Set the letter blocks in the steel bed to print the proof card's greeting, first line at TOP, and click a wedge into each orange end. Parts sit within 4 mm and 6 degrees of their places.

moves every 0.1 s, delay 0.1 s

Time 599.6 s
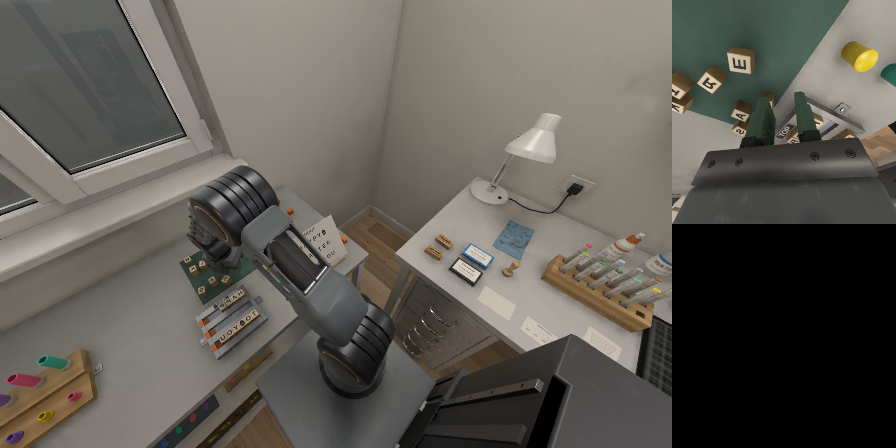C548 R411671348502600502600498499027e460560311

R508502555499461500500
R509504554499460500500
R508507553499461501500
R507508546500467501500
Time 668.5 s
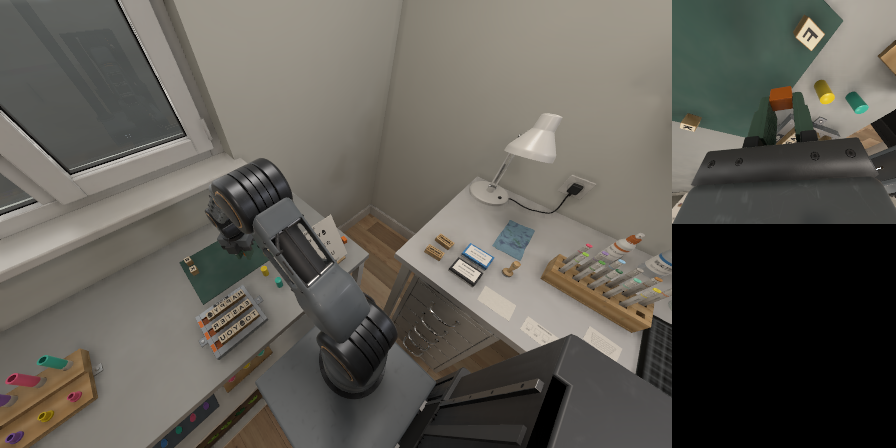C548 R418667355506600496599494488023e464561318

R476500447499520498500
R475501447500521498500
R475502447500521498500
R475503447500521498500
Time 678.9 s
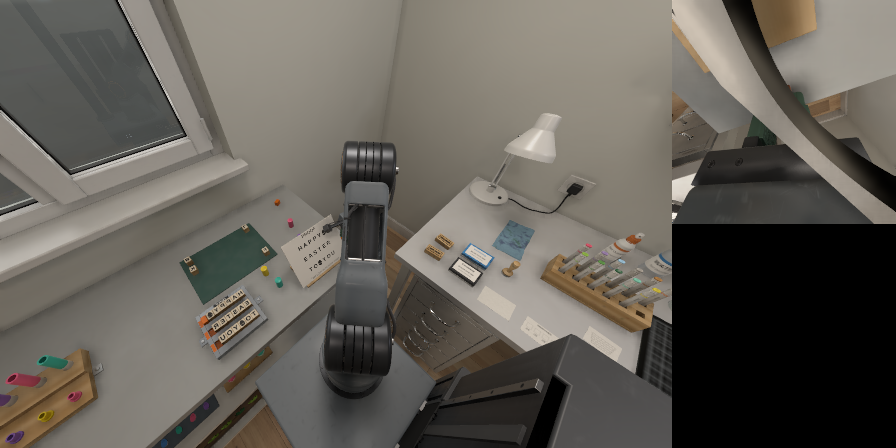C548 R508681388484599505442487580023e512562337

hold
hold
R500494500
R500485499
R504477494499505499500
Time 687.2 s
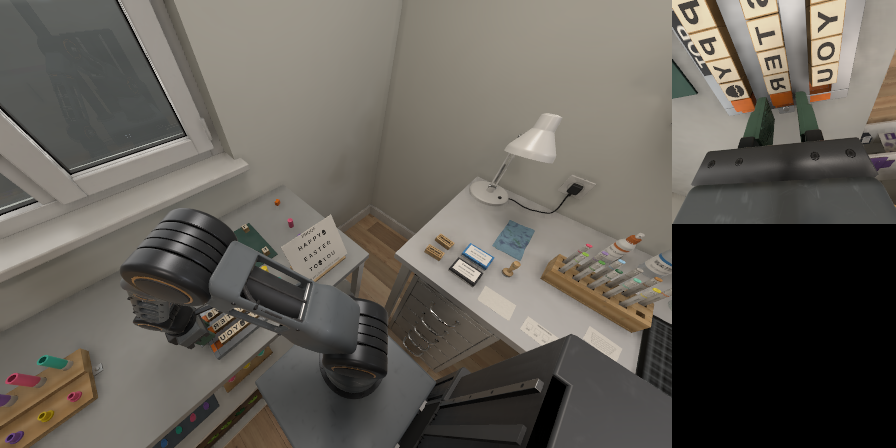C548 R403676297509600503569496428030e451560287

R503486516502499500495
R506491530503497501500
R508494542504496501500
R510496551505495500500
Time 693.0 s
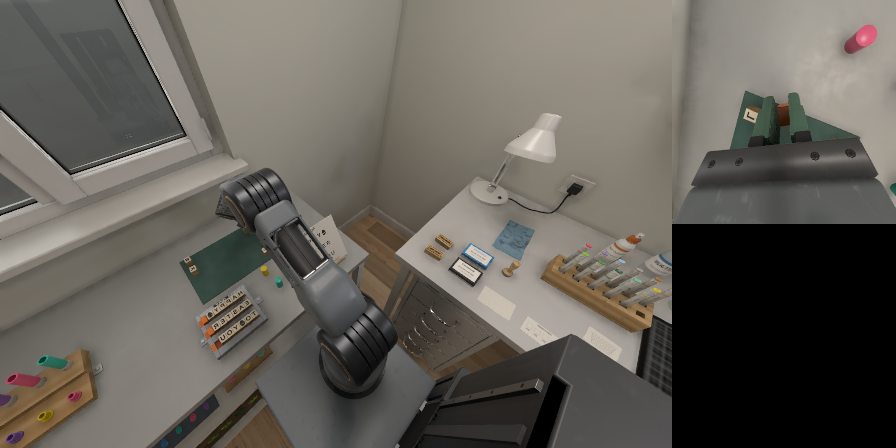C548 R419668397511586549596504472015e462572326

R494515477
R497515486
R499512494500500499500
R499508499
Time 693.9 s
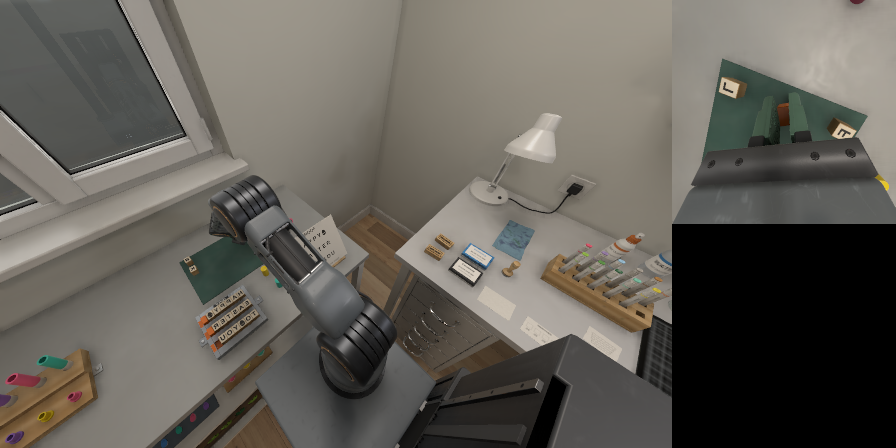C548 R417675387514587548596500472015e457574323

R501509500500499501500
R500508500
R500505500
R500503500
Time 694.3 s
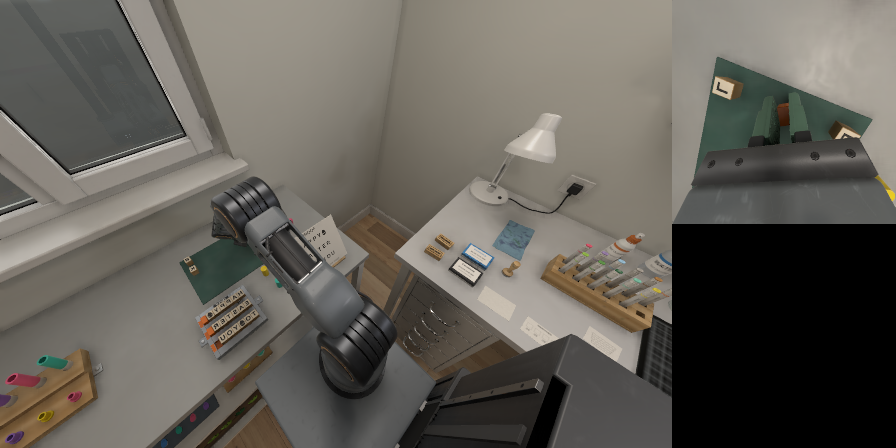C548 R417678387513587548596501473015e456575323

R500502501
hold
hold
R500501500500500500511
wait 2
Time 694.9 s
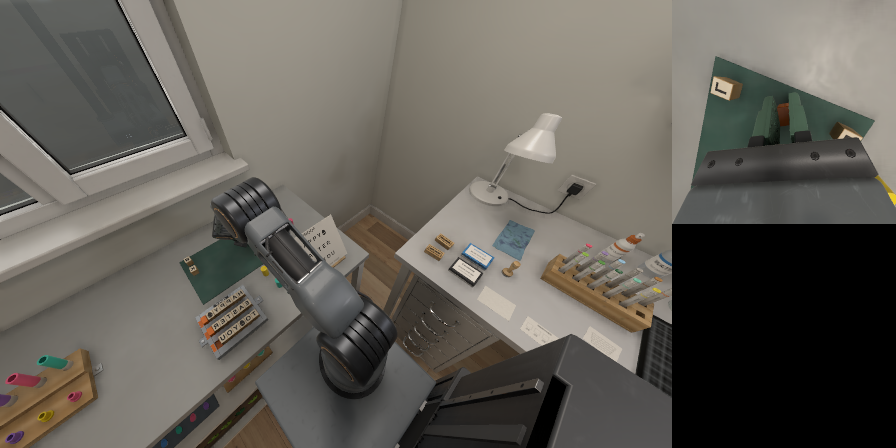C548 R417679387513587548596501473015e456576324

hold
hold
hold
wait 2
R500490500
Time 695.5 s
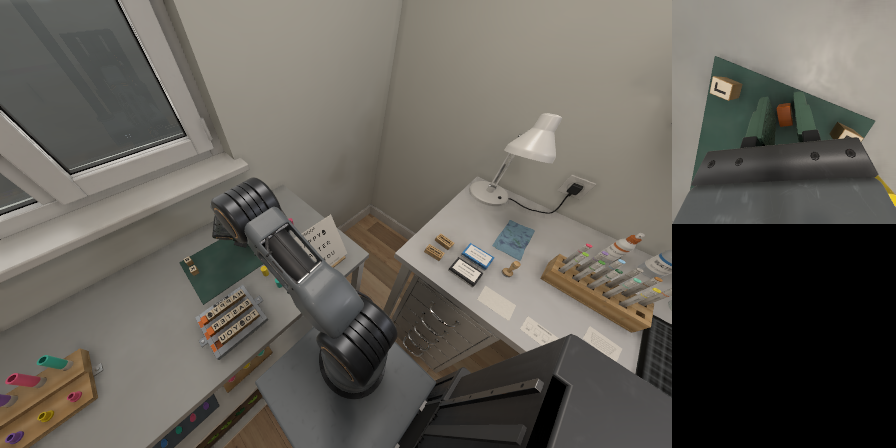C548 R417679387513587548596501473026e456576324

R500482500500501500500
R500479500499505503500
R500482500498510506504
R499486500496518510500
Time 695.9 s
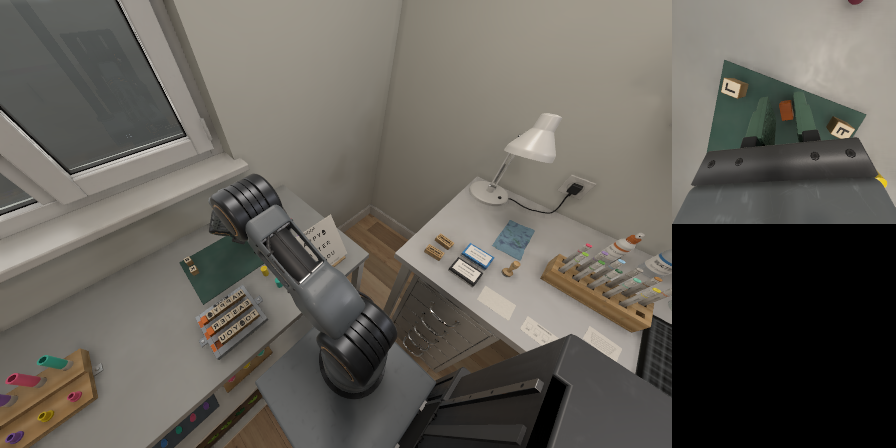C548 R417673387513587547595502470026e458572323

R498491500494525514500
R497496501493532517500
R497500500492537517500
R497504499491539516500
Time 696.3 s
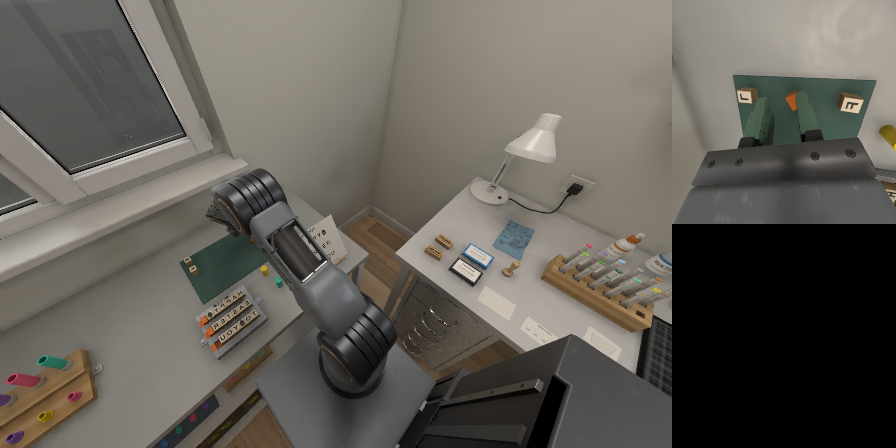C548 R416669387510593535575516436030e460570323

R497505499490539515500
R497507499489540512500
R497510499489539510500
R496511498490534507500
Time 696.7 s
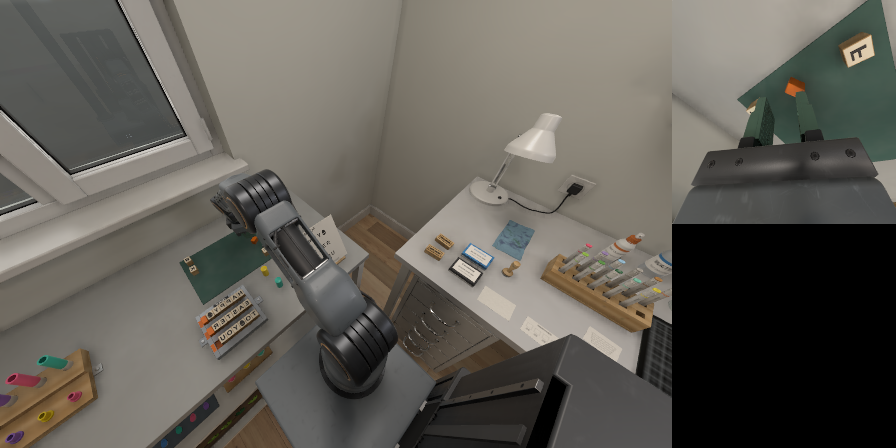C548 R415671387505599516520514403030e461574328

R497509499492528505500
R498507499494519503500
R500505499496511501500
R500502500499505500500
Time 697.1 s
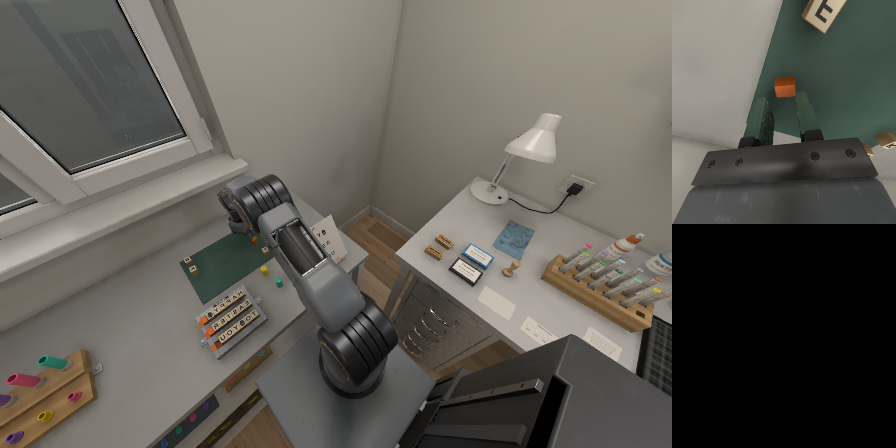C548 R414675386500600502476502403030e461579332

hold
hold
hold
R499504499
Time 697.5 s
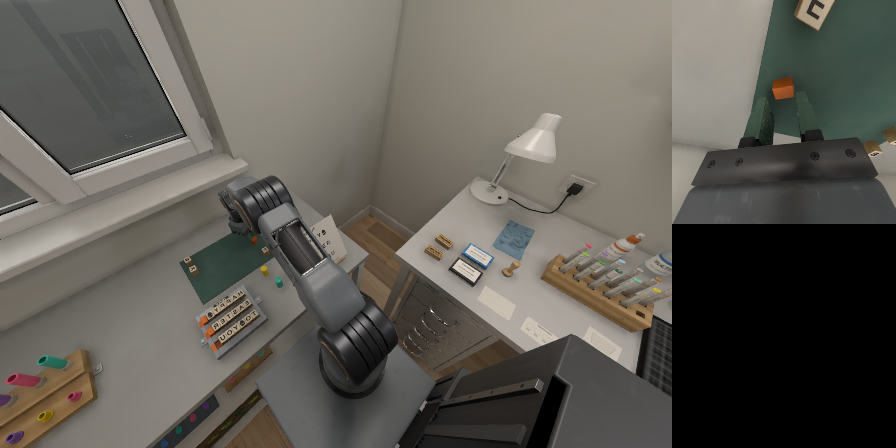C548 R414676386500600501472501404030e461580332

R499509498499499501500
R499511498
R500509500500500500484
R500506500
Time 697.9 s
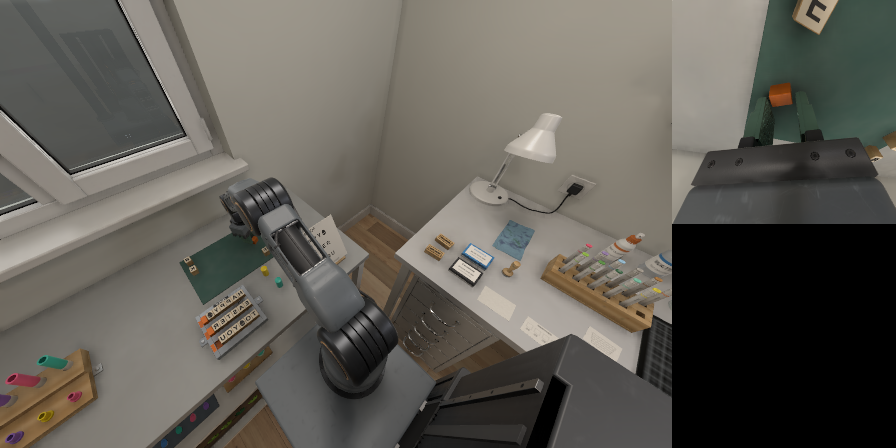C548 R413679386500600500473500404030e461582332

R500504500
hold
hold
hold
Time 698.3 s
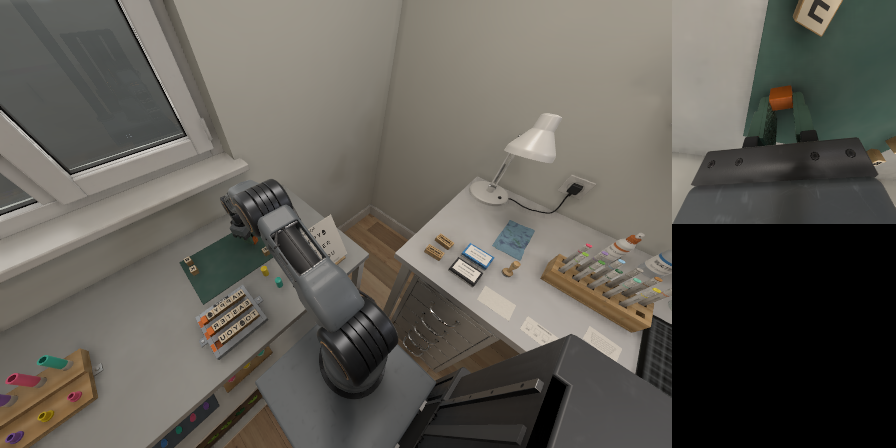C548 R413681386500600500473500404023e460583333

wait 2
R500493500
R500485500
R500479500
R500478499
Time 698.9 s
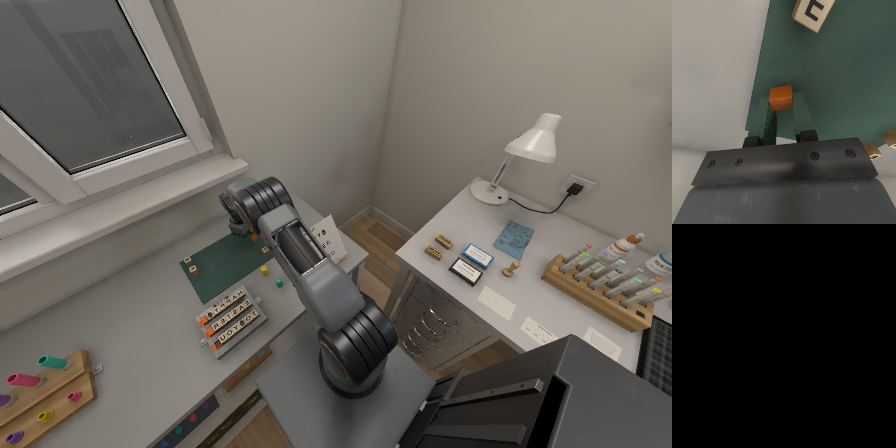C548 R413676386500600500473500404023e461581332

R500481493499498500500
R499486484499495500500
R499491473499491499500
R499495462499488499500
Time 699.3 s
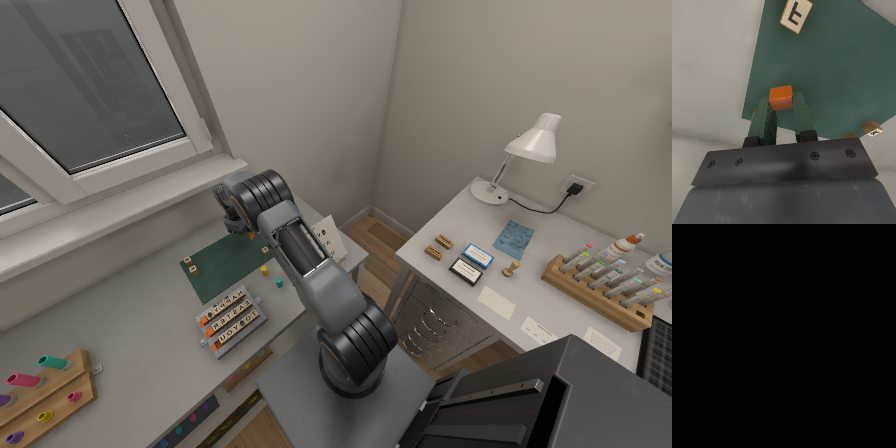C548 R413669381500600499478499402023e462574329

R498498453499486499500
R498499447498484499500
R498500445498483499500
R498500445498483499500
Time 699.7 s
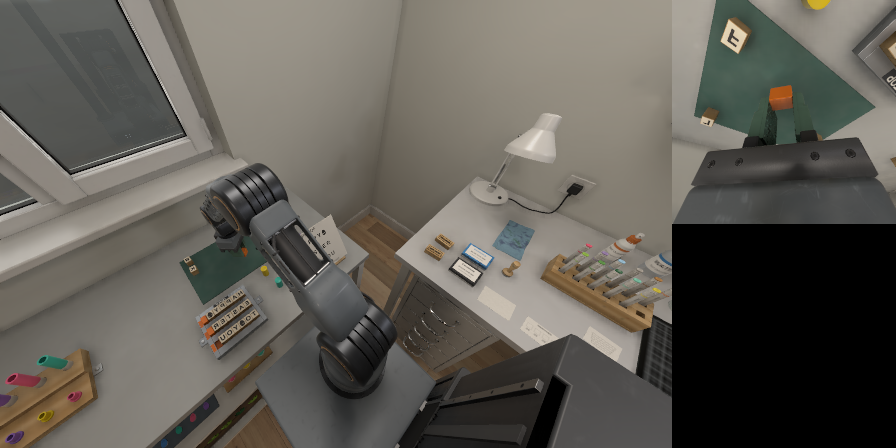C548 R413668359502600498501498400023e462565319

R498499445497483499500
R498499445497483499500
R498500445497484499500
R498500445497484499500
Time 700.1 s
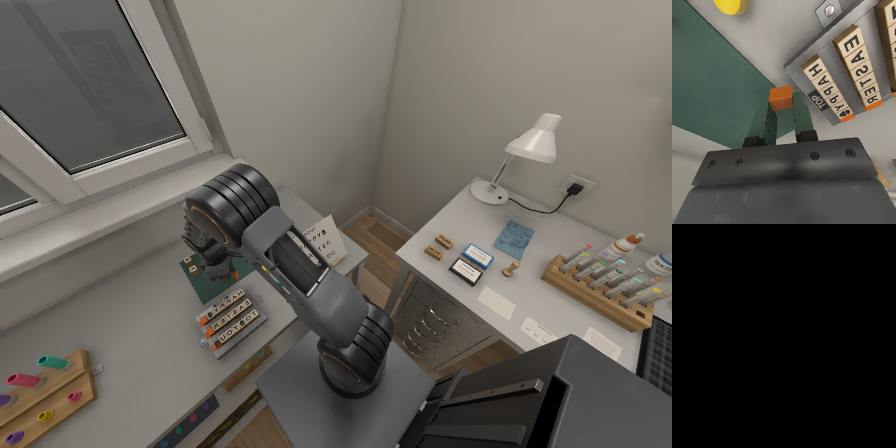C548 R412668334504600495527494404023e461557308

R498501445497483500500
R498502445497483500500
R497503445497483500500
R497505446497484500500
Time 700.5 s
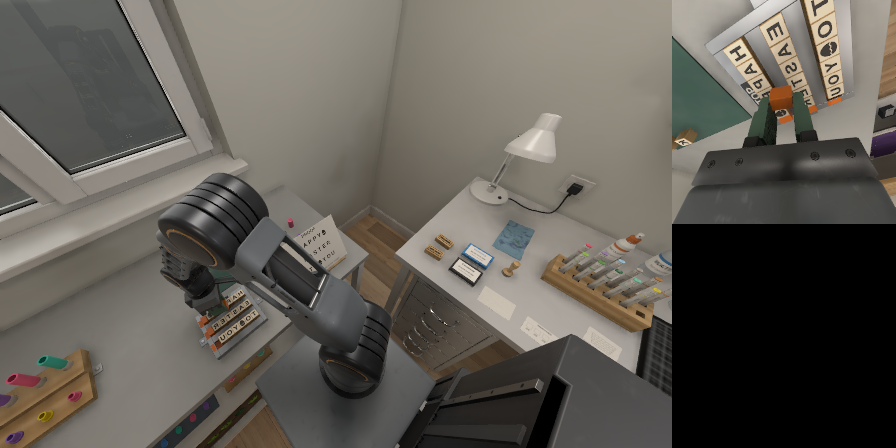C548 R411668310506600493551491414023e460554297

R498507453497486500500
R498507462498489500500
R499505475498492500500
R499503485498495500500
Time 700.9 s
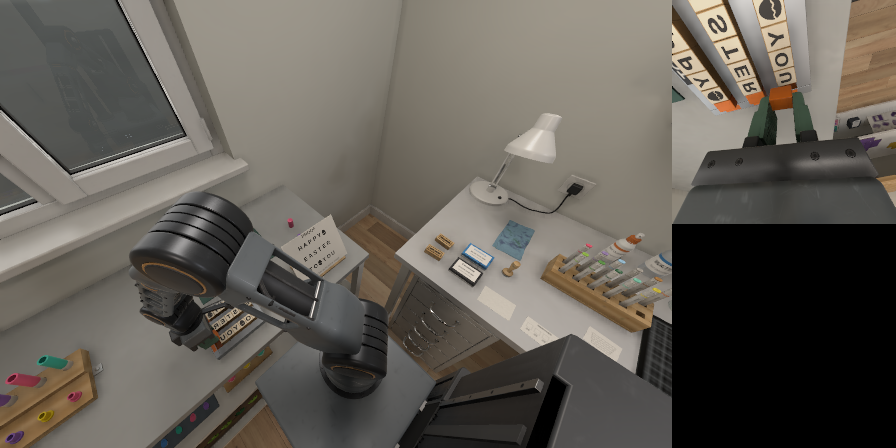C548 R411671290508599492567488426023e458553287

R499502493
hold
hold
hold
hold
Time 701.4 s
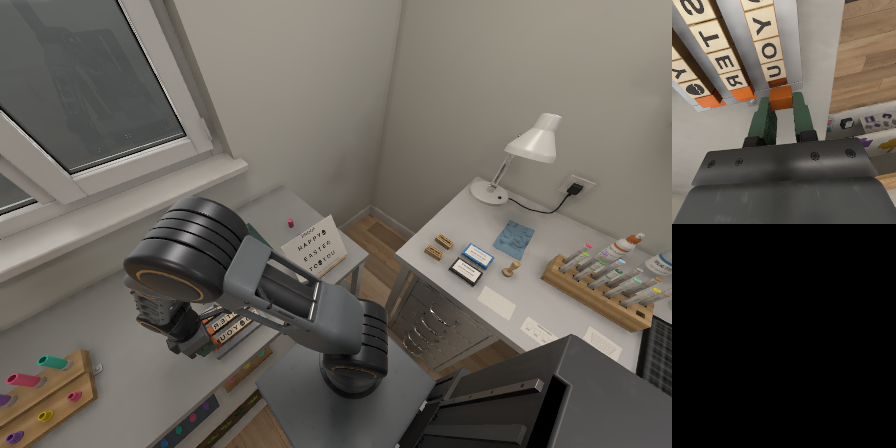C548 R410672288508599490569487428023e457554286

R501504502501500500500
R501509503
R502509502
R502507502
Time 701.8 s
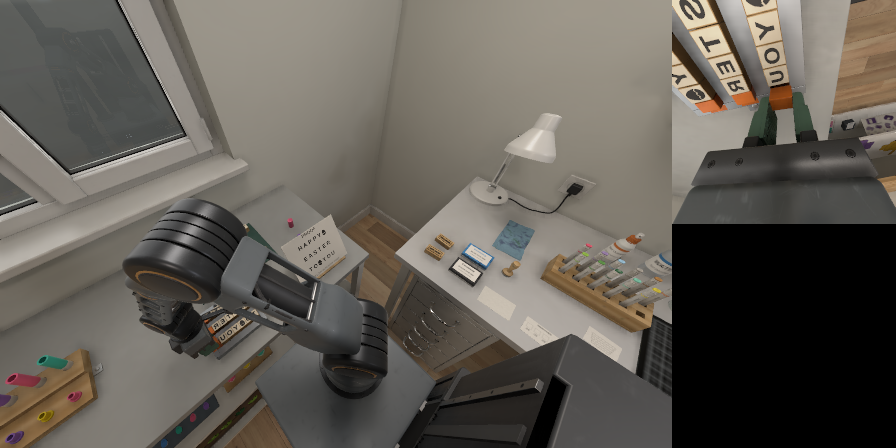C548 R411674288508599491569488428023e456555286

R501505502
R500504501
hold
R500501500
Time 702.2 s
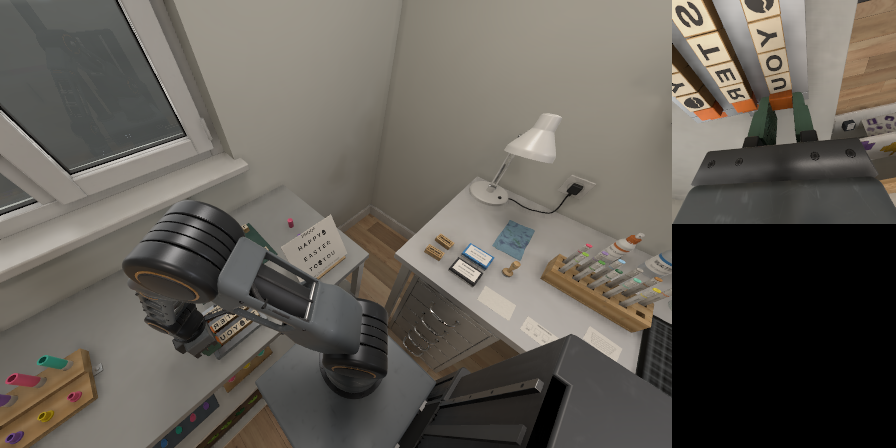C548 R411676289508599491569488428023e454556286

R499502501500500501500
R499502501501500502500
R500503500503500503500
R500505499505500504500
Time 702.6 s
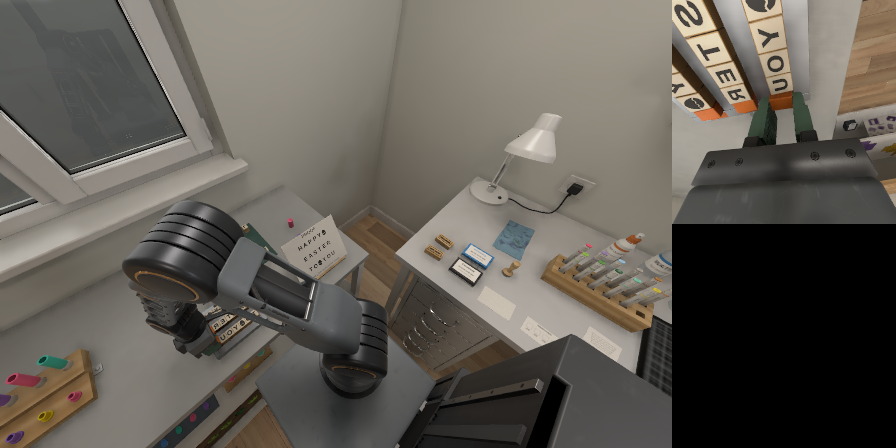C548 R411677289506600493569490428023e454556287

R500506499505500505500
R499504499505500505500
hold
hold
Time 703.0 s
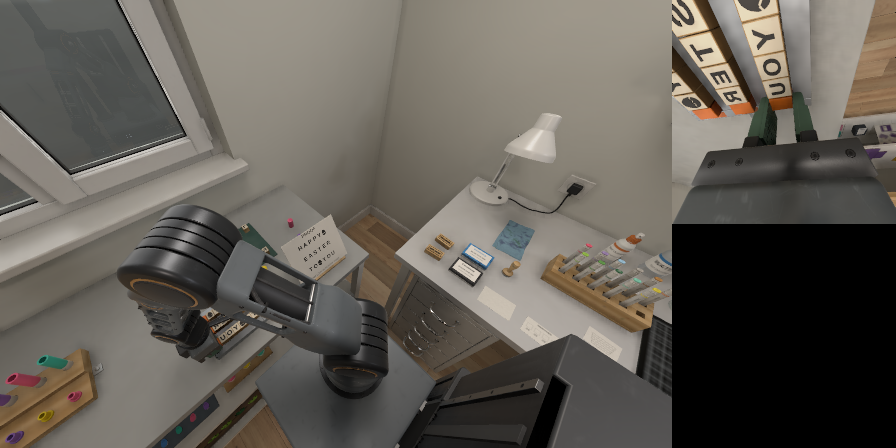C548 R411679289500600500569500428023e454556284

R500500500
hold
R500501500
R500503500
R500506500
R500509500
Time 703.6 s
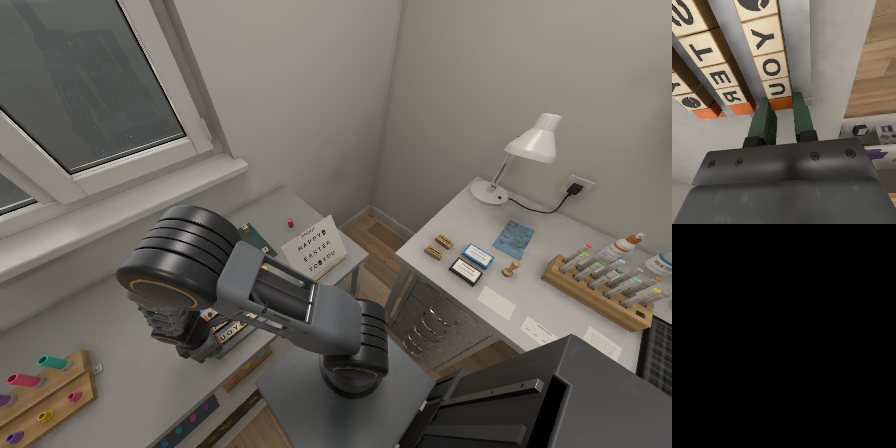C548 R411679289500600500569500428023e454556284

R500511500
R500512500
hold
hold
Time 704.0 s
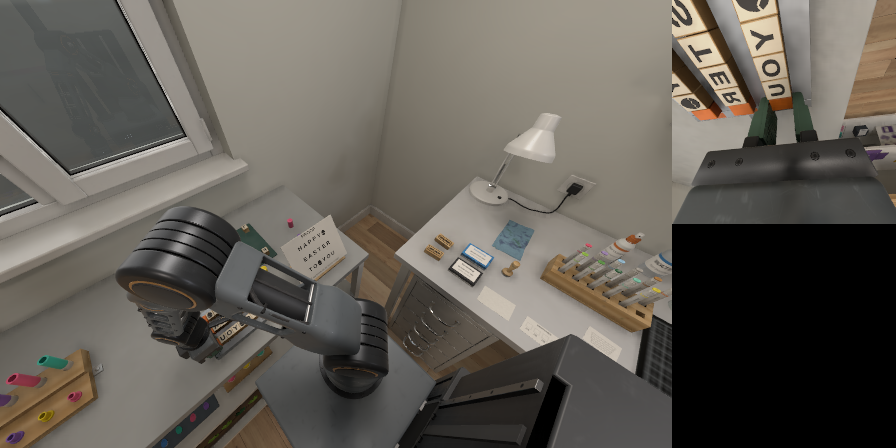C548 R410679289500600500569500428023e453556284

R499506500
R499502500
R499500500
R499498500
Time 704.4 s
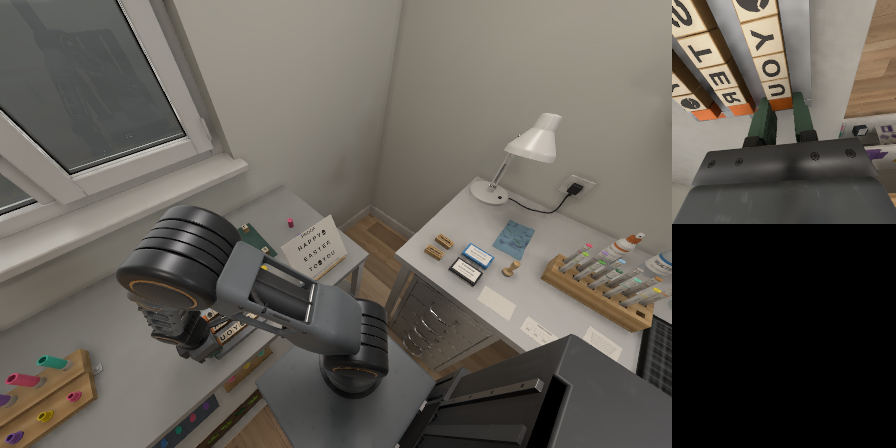C548 R411679289500600500569500428023e454556284

hold
hold
R500500500
hold
hold
hold
R500500500500500500510
R500500500500500500507
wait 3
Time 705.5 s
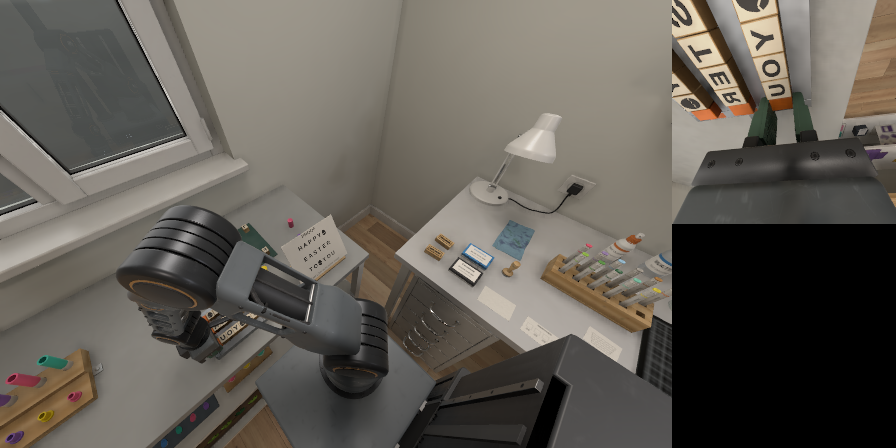C548 R411679289500600500569500428026e454556284

hold
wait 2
R500489500
R500476500
R500469500
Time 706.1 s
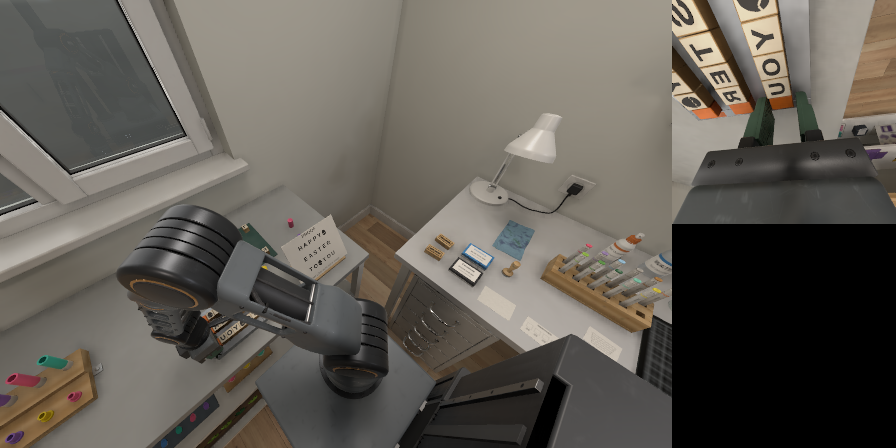C548 R411677289500600500569500428030e456555284

R500466500500500500540
R500465500500500500540
R500467500500500500540
R499472500500500499540
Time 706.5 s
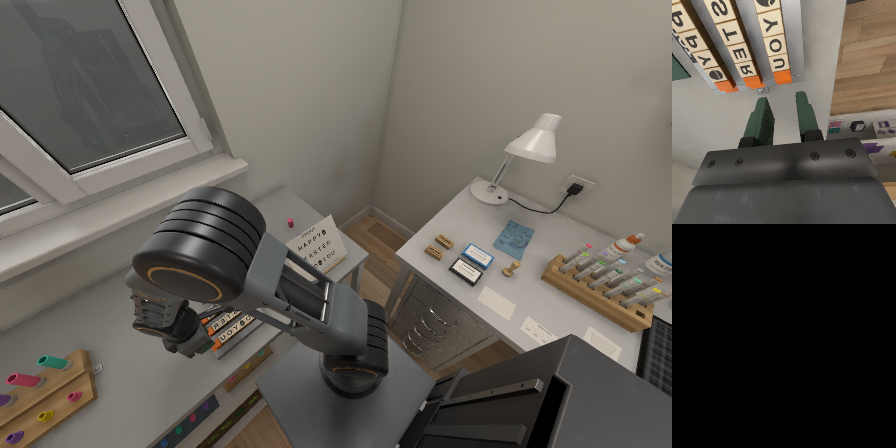C548 R411663289499600500569500428030e466547283

R499476500500500499540
R500482500500500500540
R501487500501500500540
R500491501501500500538
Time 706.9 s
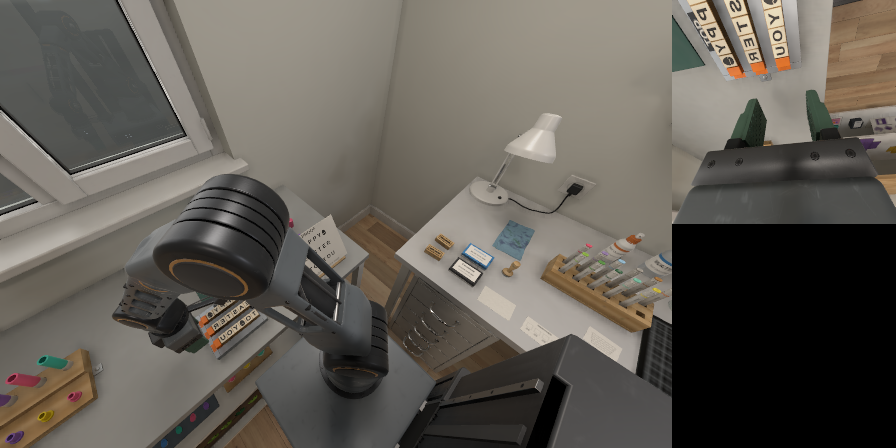C548 R411652289500600500569500428056e472543282

R500494500500500500500
R500497500
hold
hold
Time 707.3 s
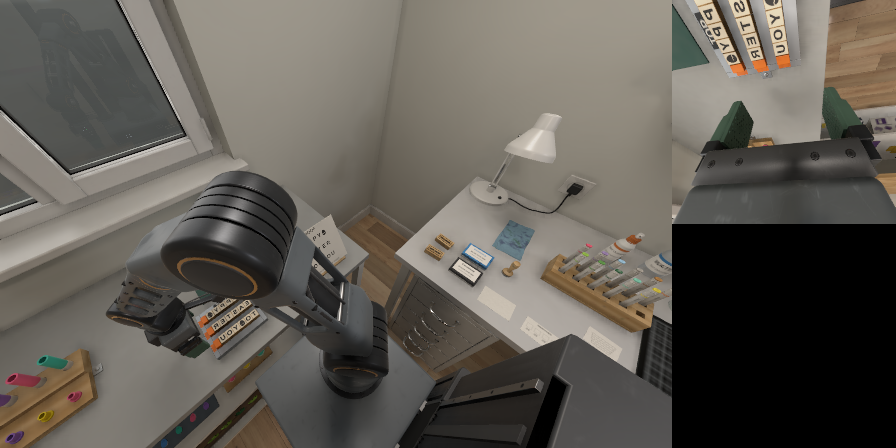C548 R411649289500600501569501428092e474542282

hold
hold
hold
hold
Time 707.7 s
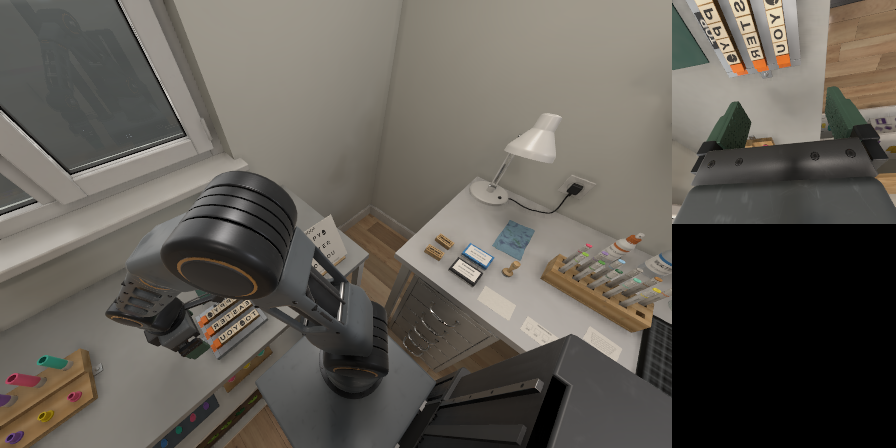C548 R411649289500600501569501428094e474542282

hold
hold
hold
hold
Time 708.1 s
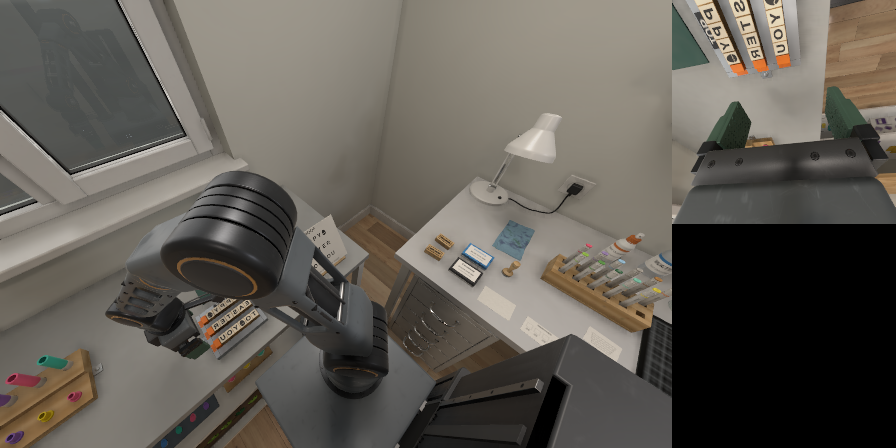C548 R411649289500600501569501428094e474542282

done
